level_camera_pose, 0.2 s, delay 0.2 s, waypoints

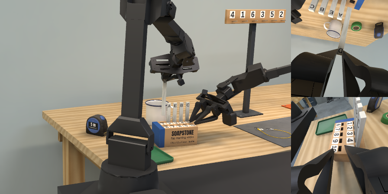R 174 427 1426, -72 55 -43, -52 0 85, 24. L 72 284 1422, -24 57 79, -96 0 -28, 11. Camera 498, 1 24 97, 100 -3 0
R543607606428555457448500585024 L518571605476557579404500472011

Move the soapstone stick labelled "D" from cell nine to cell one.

R544607606429556456447499585024 L517574605476557578404499471007
